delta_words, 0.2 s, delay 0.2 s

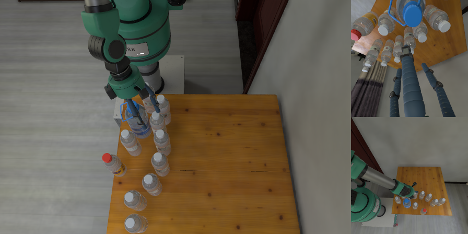R -137 797 379, 24 93 -28, 7 27 96, 79. Camera 1124, -3 91 42, 100 4 0

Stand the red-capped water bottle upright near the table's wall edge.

R left 88 up 6 near 53 tipnear 1 cw 3 tipleft 8 close 10
